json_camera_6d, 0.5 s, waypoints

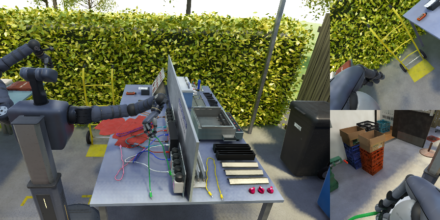R -69 142 1211, 22 98 -3, -88 18 -44, 0, tips 15 37 126, 24 50 126, 7 53 126, -10 43 56, -22 42 51. L -884 -313 1636, -4 89 45, 6 45 -89, 96, tips 15 12 123, 21 -106 124, 4 -106 125, -13 -107 122, -28 -104 102. Base. Camera 1081, 4 -89 -45
{"right": {"position": [-0.069, 0.142, 1.211], "rotation": [0.422, -0.127, -0.898, -0.880, 0.182, -0.439], "gripper": 0.000, "thumb": [0.015, 0.037, 0.126], "index": [0.024, 0.050, 0.126], "middle": [0.007, 0.053, 0.126], "ring": [-0.010, 0.043, 0.056], "little": [-0.022, 0.042, 0.051]}, "left": {"position": [-0.884, -0.313, 1.636], "rotation": [0.998, 0.009, 0.069, 0.057, 0.451, -0.891], "gripper": 0.096, "thumb": [0.015, 0.012, 0.123], "index": [0.021, -0.106, 0.124], "middle": [0.004, -0.106, 0.125], "ring": [-0.013, -0.107, 0.122], "little": [-0.028, -0.104, 0.102]}, "base": [0.000, 0.000, 0.000]}

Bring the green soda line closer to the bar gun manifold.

{"right": {"position": [-0.093, 0.140, 1.220], "rotation": [0.421, -0.125, -0.898, -0.880, 0.182, -0.438], "gripper": 0.000, "thumb": [0.016, 0.052, 0.121], "index": [0.022, 0.043, 0.123], "middle": [0.006, 0.046, 0.123], "ring": [-0.010, 0.043, 0.056], "little": [-0.021, 0.042, 0.051]}, "left": {"position": [-0.885, -0.312, 1.636], "rotation": [0.998, 0.009, 0.068, 0.057, 0.451, -0.891], "gripper": 0.096, "thumb": [0.015, 0.012, 0.123], "index": [0.021, -0.106, 0.124], "middle": [0.004, -0.106, 0.125], "ring": [-0.013, -0.107, 0.122], "little": [-0.028, -0.104, 0.102]}, "base": [-0.001, 0.000, 0.000]}
